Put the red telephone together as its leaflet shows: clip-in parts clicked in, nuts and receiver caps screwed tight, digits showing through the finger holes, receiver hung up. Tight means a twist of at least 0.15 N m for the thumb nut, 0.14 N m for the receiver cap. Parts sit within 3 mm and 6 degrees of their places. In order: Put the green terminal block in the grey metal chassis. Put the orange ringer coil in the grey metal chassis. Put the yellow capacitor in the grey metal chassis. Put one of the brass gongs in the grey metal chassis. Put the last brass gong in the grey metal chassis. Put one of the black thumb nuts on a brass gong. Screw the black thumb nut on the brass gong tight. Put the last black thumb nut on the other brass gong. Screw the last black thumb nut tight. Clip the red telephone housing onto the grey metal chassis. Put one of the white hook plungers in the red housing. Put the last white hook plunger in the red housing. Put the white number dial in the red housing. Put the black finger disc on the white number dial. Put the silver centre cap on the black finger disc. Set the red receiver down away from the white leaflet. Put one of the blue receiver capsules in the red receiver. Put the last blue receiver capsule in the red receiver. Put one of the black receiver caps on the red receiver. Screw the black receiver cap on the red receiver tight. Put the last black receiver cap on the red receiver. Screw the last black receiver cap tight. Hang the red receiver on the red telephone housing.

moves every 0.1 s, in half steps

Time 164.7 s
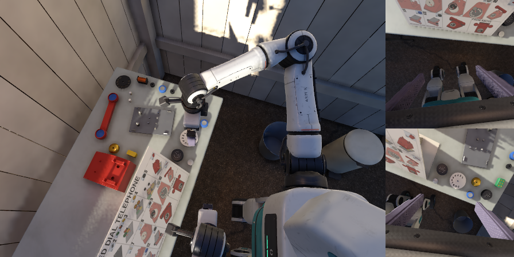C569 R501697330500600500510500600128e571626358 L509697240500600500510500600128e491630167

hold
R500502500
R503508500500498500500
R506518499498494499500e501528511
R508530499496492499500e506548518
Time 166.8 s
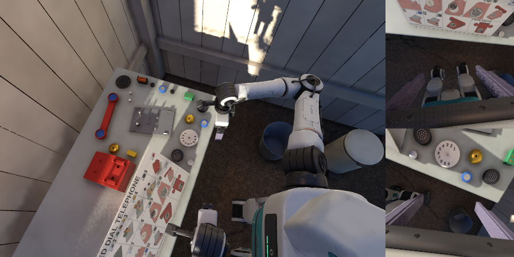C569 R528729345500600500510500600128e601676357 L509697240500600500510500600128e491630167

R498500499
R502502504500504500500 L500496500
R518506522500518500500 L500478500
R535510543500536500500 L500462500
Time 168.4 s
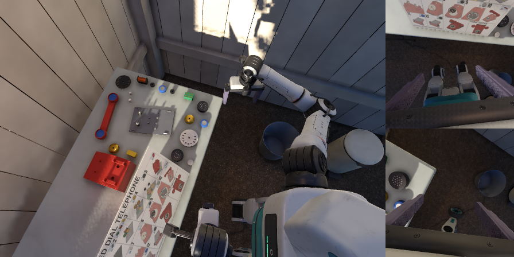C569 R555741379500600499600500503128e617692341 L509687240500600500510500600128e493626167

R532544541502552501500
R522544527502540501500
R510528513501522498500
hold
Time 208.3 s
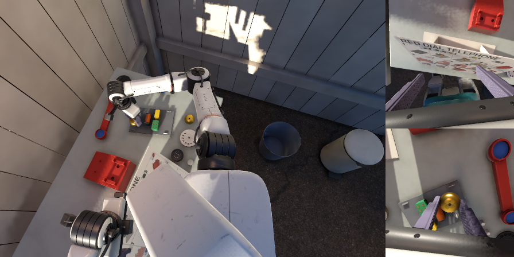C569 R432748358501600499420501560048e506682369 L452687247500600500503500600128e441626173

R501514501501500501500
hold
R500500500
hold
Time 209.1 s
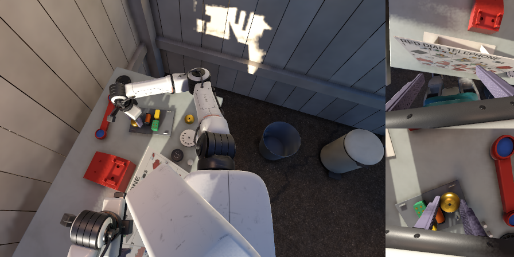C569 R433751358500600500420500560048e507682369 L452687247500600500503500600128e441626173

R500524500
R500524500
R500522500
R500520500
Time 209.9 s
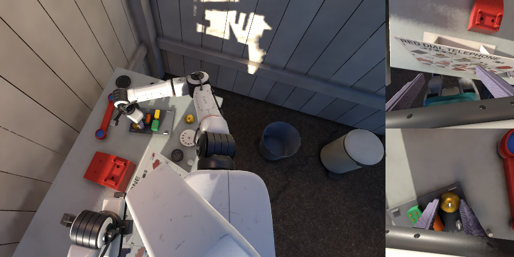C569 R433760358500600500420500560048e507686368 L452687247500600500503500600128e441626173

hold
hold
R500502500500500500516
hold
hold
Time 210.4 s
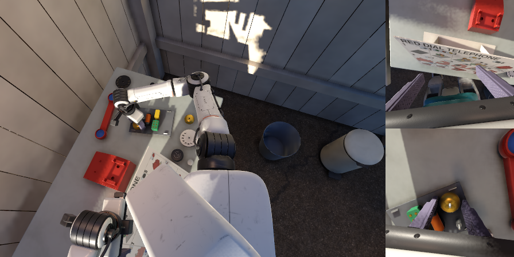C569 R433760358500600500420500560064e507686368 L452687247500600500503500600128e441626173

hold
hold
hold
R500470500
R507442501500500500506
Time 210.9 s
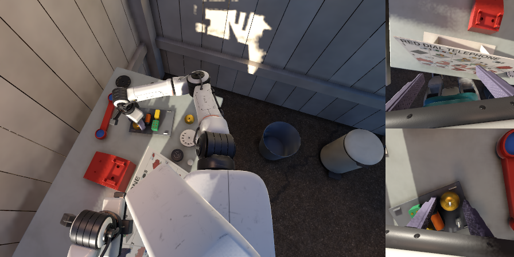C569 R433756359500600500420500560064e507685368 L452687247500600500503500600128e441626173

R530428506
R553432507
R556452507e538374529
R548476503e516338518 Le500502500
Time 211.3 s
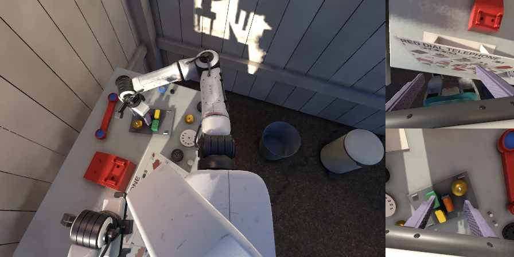C569 R443744360500600501420500560070e515665374 L452687247500600500503500600128e441626173

R544486502e500336500
R547486505e499366486
R564486510
R588490513497502500500
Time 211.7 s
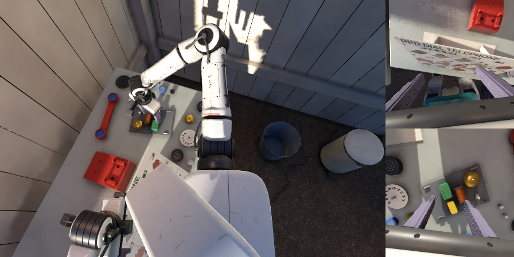C569 R456741361500600500420500560070e516634372 L452687247500600500503500600128e441626173

R598494514493506505500
R598500511491510510500
R597504509487516515500
R595506508482520516500
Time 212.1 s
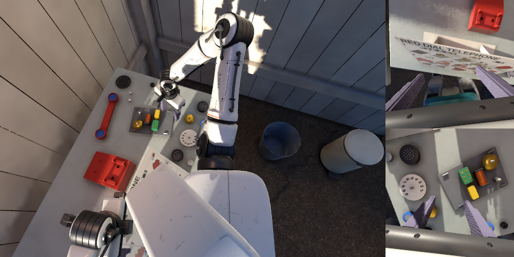C569 R477741364490599492427498568070e528616363 L452687247500600500503500600128e441626173

R594514510480520517500
R592524508481518515500
R570538504485512511500
R540550501490508505500e534546510
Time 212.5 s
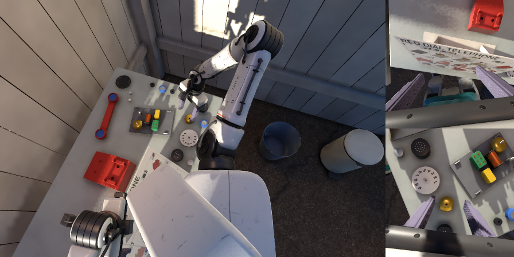C569 R493747365477596482436499577070e547619359 L452687247500600500503500600128e441626173

R517540499e511532512
R507516501e497510506
Re496498502
R500500500500500500500
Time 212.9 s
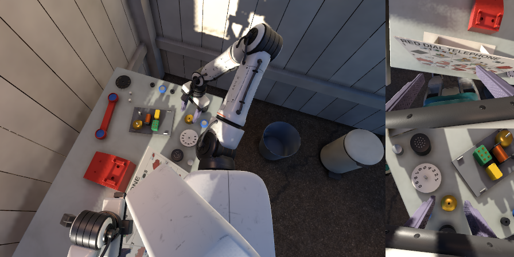C569 R495750365477596481436500577070e549624361 L452687247500600500503500600128e441626173

R500500500
hold
hold
R500500500
R500510500
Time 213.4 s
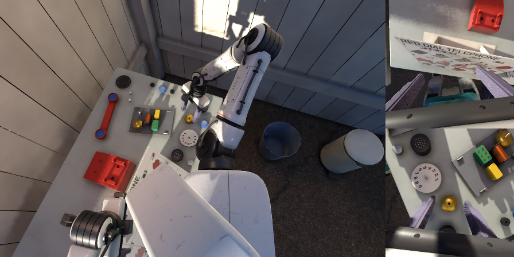C569 R495751365477596481436500577070e549624361 L452687247500600500503500600128e441626173

R500530500
R500544500
R499542501
R500532500
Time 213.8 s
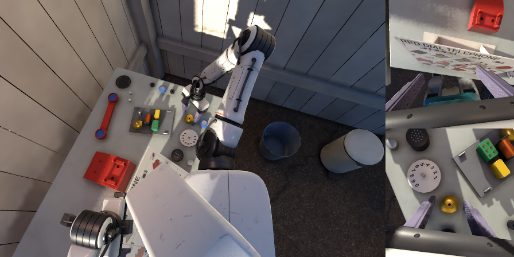C569 R495757365477596481436500577070e545629365 L452687247500600500503500600128e441626173

R500522500
R500514500
R500508500
hold
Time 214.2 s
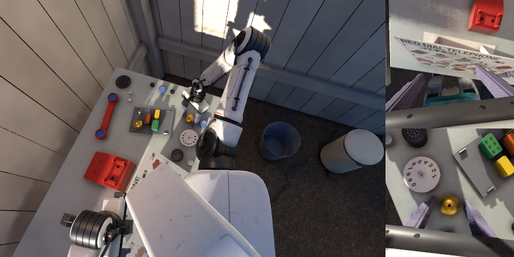C569 R494762365477596481436500577070e544631366 L452687247500600500503500600128e441626173

hold
R500500500500498500460
R500500500500498500460
R500500500500500500460
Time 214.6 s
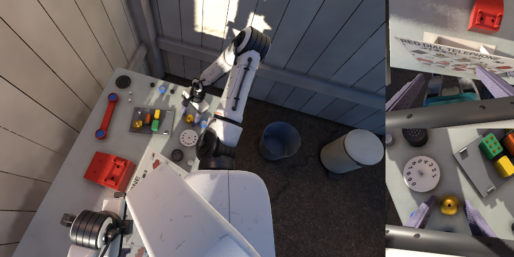C569 R495762365477596481436500577070e544631366 L452687247500600500503500600128e441626173

hold
R500500500500500500460
R500500500500500500490
R500500500500500500490
R500500500500500500490
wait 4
R494474500501496499500
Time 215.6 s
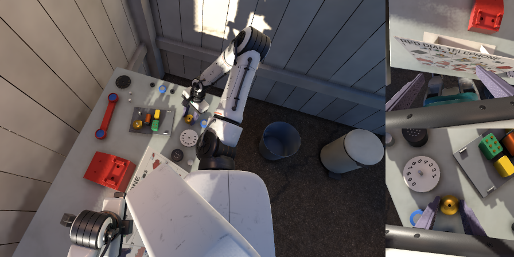C569 R495762365477596481436500577048e544631366 L452687247500600500503500600128e441626173

R486450501501488499500
R459444503504474498500
R431452508504462498500
R418462510503452497500e470520518
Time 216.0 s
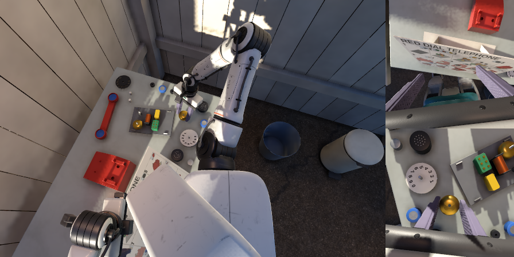C569 R486751366483596480423499564048e541626365 L452687247500600500503500600128e441626173

R414470511504448498500e467538524
R414476508504446498500e459548528
R417480508501446499500
R418484510500446500500
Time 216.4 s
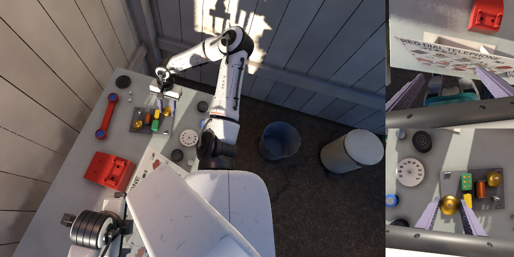C569 R470746368492597477405500532048e532637371 L452687247500600500503500600128e441626173

R420486511499446499500
R417486508499446499500
R413490510497446500500
R410498513494450500500
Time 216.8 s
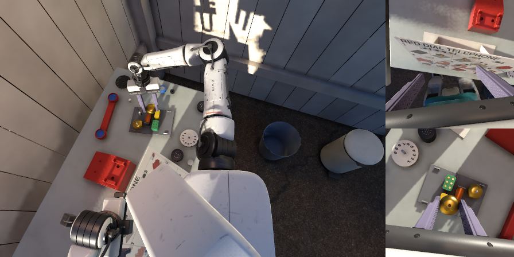C569 R451743370503597475400501491048e516655375 L452687247500600500503500600128e441626173

R414508511494456500500
R441526506497470500500
R469540502500482500500
R490530502
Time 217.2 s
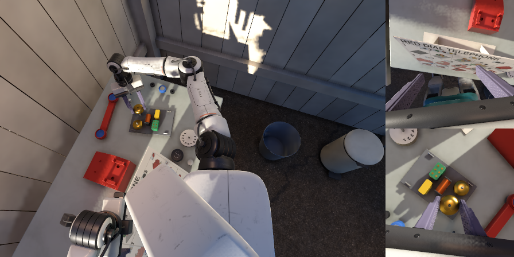C569 R435747372512595472407500462048e499670371 L452687247500600500503500600128e441626173

R496512502501498501500
R499504501
hold
hold
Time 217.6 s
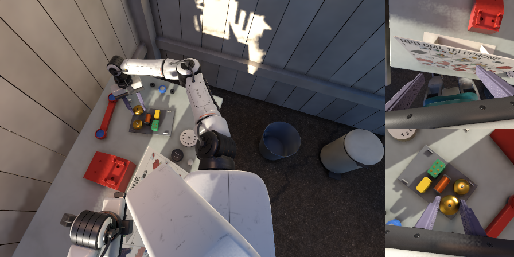C569 R435749372511596473408500461048e498671371 L452687247500600500503500600128e441626173

hold
R501504499
R503510497499500499500
R503518497
R501524499
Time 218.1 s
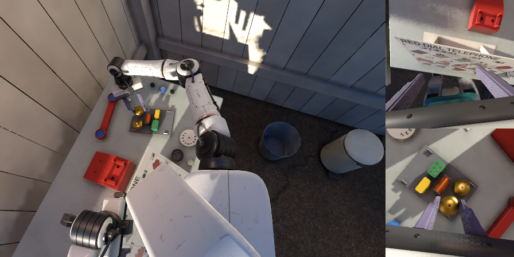C569 R435751371512595472408500461048e498672370 L452687247500600500503500600128e441626173

R500526500
R500524500
R500522500
R499518501
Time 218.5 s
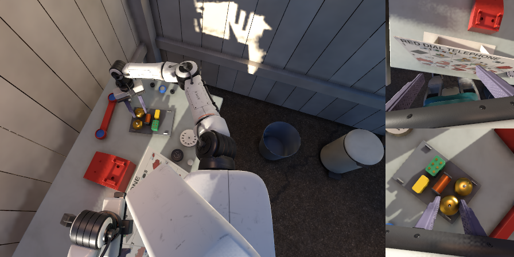C569 R435756371512595473408500461048e497674370 L452687247500600500503500600128e441626173

R500516500
R500512500
hold
hold
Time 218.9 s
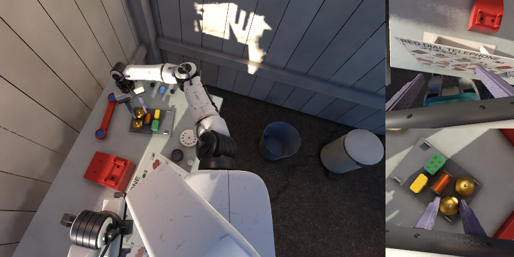C569 R435759372512595472408500461048e497675369 L452687247500600500503500600128e441626173

R500502500500500500516
hold
hold
hold
hold
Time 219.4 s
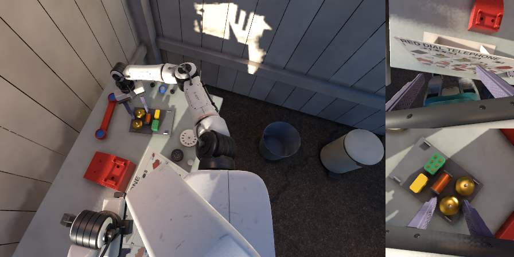C569 R435759372512595473408500461064e497675369 L452687247500600500503500600128e441626173

hold
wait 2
R500472503500498503500
R503446511502492504481
R512438540506478508500
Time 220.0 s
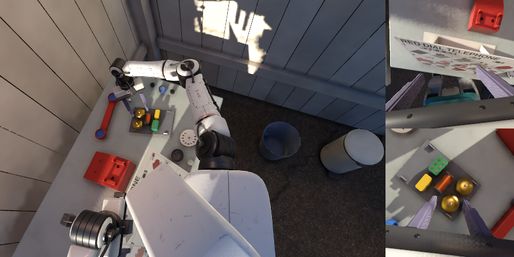C569 R436754373511596473409499459064e499672371 L452687247500600500503500600128e441626173

R518448570509464514500
R523462588511456515500
R525476595512450516500
R526484596515448516500
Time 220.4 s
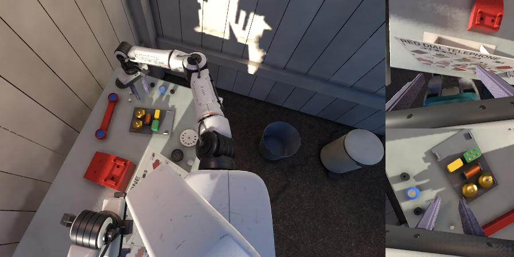C569 R441744393506599486431494428045e504666373 L452687247500600500503500600128e441626173

R527492598515448513500
R526502599515450511500
R523514594516456509500
R517534564513468506500
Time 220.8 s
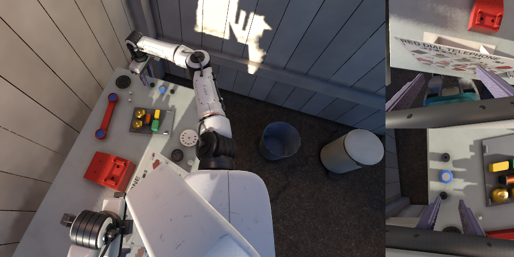C569 R446745411501600497457498410045e507664374 L452687247500600500503500600128e441626173

R510548533507482504500
R502534513504492501500
R500512503
R500500500500500500500
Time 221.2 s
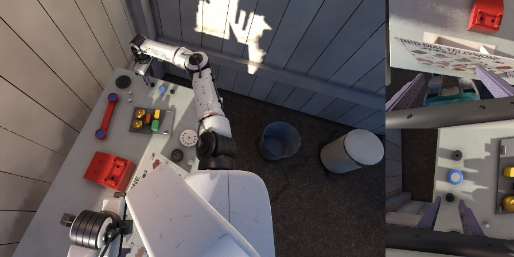C569 R447752416500600500465500406045e506666373 L452687247500600500503500600128e441626173

hold
hold
R497528497
R497552497
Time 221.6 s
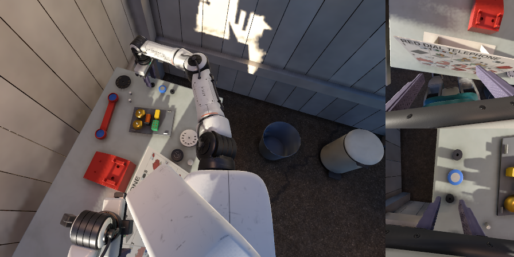C569 R447756416500600500465500406045e505667373 L452687247500600500503500600128e441626173

R497550497500498500500
R499530501
R500518500
R500514500
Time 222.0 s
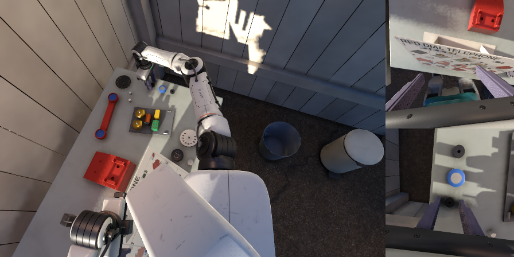C569 R447762416500600500466500406045e503671372 L452687247500600500503500600128e441626173

hold
hold
R500500500500500500460
R500500500500500500460
R500500500500500500460
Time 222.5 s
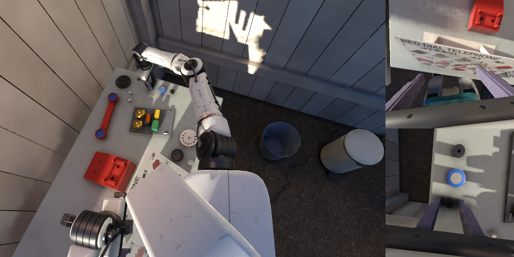C569 R447763416500600500466500406041e503672372 L452687247500600500503500600128e441626173

hold
R500500500500500500470
R500500500
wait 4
R498472496500496500500
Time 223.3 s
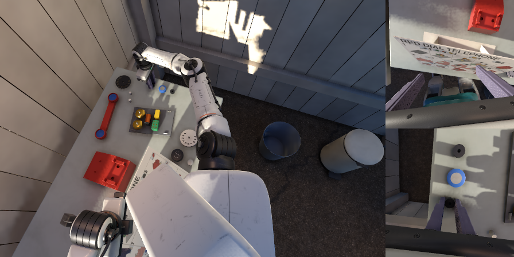C569 R447762416500600500466500406023e503672372 L452687247500600500503500600128e441626173

R496446486500486500500
R489438458500470500500
R481444432500454500500
R476454416499442499500
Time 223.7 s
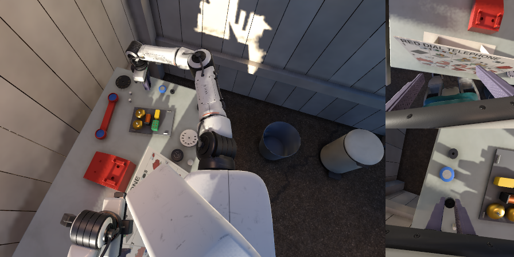C569 R444749405500600501492501400023e509663374 L452687247500600500503500600128e441626173

R474464412499438499500
R473472411499436499500
R471478409497436500500
R471488407497440500500
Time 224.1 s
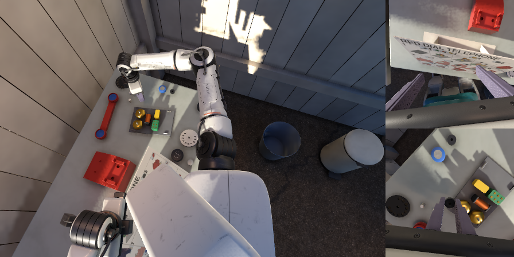C569 R437744385500600500540500408023e511661374 L452687247500600500503500600128e441626173

R474500409499446499500
R483522436499462499500
R490540469499480501500
R497534489499492501500
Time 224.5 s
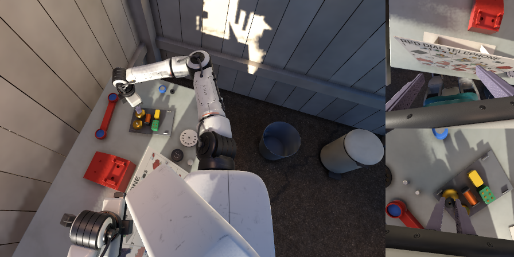C569 R434749373500600500561500421023e508665374 L452687247500600500503500600128e441626173

R500514497
hold
hold
hold
R500506500
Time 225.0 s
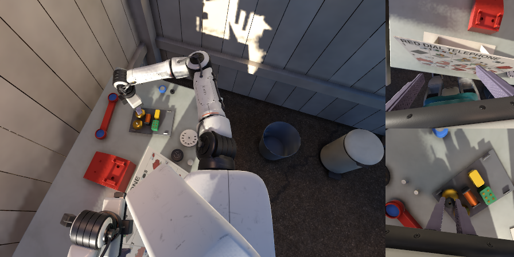C569 R434750373500600500561500421023e507665373 L452687247500600500503500600128e441626173

R500512500
R501518499499498499500
R500520497
R499516499500500500500
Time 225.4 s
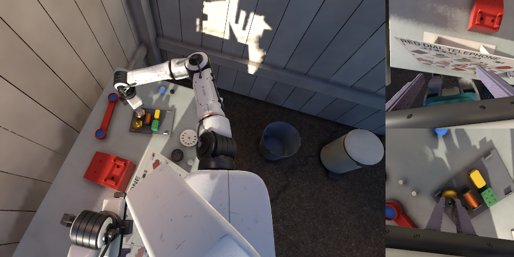C569 R434753373501600499562499422023e506667373 L452687247500600500503500600128e441626173

R500512500e497496500
R500506500
hold
hold
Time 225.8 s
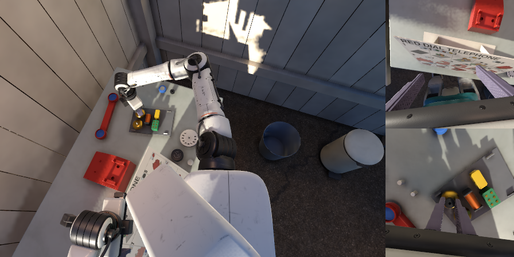C569 R434755373500600500562500421023e506666373 L452687247500600500503500600128e441626173

R500502500500544500500
R500504500500586500500
R500504500500602500500
R501504499500602500500
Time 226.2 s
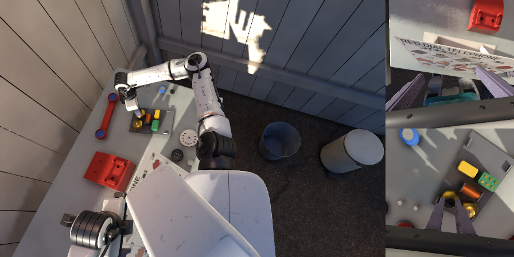C569 R434755373500600500515500401023e506666373 L452687247500600500503500600128e441626173

R501504499500602500500
R500504497501602499500
R500504497501602499500
R500504497500604500500
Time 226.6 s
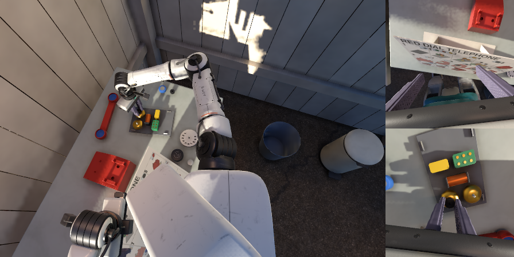C569 R434755373500600500442500419023e506667373 L452687247500600500503500600128e441626173

R501504496500604500500
R501504496500602500500
R500504494499602499500
R498504496499602499500
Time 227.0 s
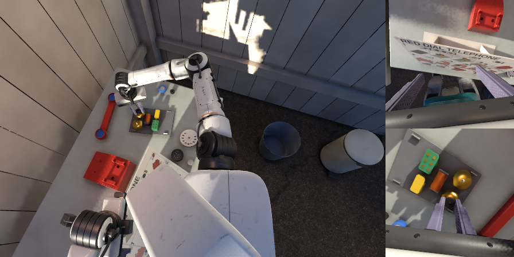C569 R434755373500600500404500474023e507667373 L452687247500600500503500600128e441626173

R498504496500602500500
R498504496500602500500
R498504496499602499500
R497504494499604499500
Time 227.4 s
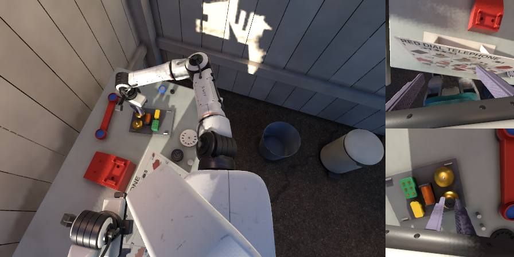C569 R435755373500600500418500557023e507667373 L452687247500600500503500600128e441626173

R497504494499604499500
R496504496499596499500
R496504496499558499500
R496504496499520499500
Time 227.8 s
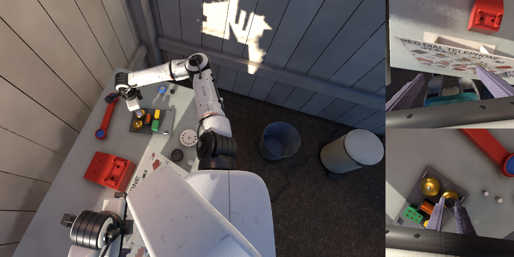C569 R435755373501600500466500594023e507667373 L452687247500600500503500600128e441626173

hold
R496504496499500501500
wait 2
R496504496499498501510
hold
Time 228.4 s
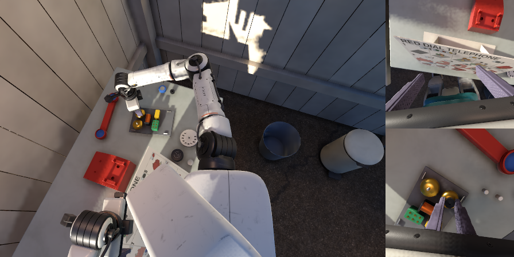C569 R435755373501600500470500595023e506667373 L452687247500600500503500600128e441626173

hold
hold
R499500501
hold
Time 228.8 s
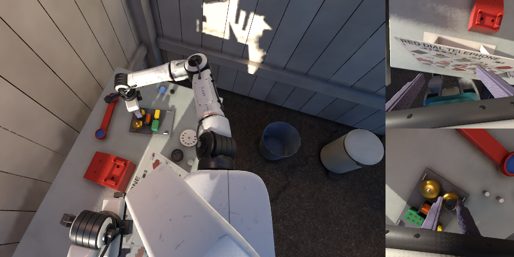C569 R434755373500600500470500595033e506668373 L452687247500600500503500600128e441626173

R501498501500492500500
R501500501500454500500
R500500500500414500500
R500500500500394500500
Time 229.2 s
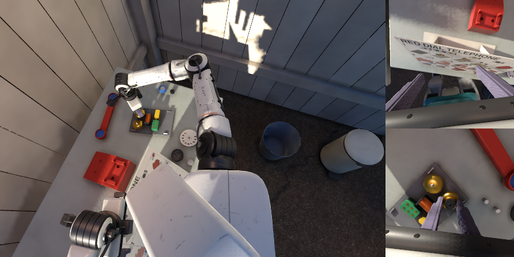C569 R434755373500600500440500580033e506667373 L452687247500600500503500600128e441626173

R500500500500390500500
R500500500500390500500
R500500500499392501500e499492501
R500500500499392501500
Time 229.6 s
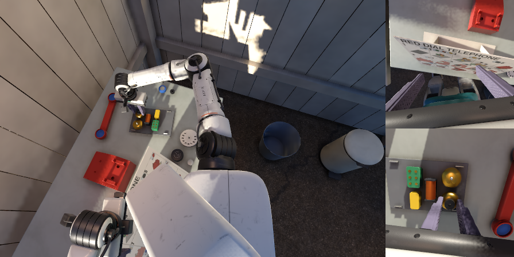C569 R434755373500600500400500510033e506667373 L452687247500600500503500600128e441626173

R500500500500390500500
R500502500500390500500
R500500500500392500500
R500500500500392500500
